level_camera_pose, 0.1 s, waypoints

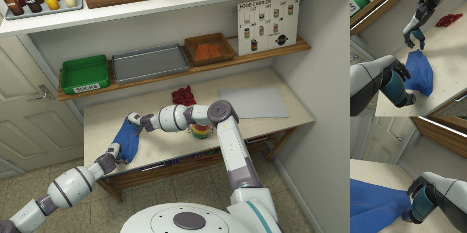R -302 1148 748, -18 97 18, -69 -25 68, 52, tips 21 22 153, 30 94 154, 6 94 154. L -372 1146 521, -2 100 8, 20 9 -98, 51, tips 21 -22 153, 30 -94 155, 6 -94 155. Base. Camera 2036, -2 81 58, 100 2 0
R425787437482597518431475568052t500500500i500500500m500500500 L407786380498600508520509402051t500500500i500500500m500500500 B500500500

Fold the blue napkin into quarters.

R427786430485598516436478574052 L402784380499600508507508401051
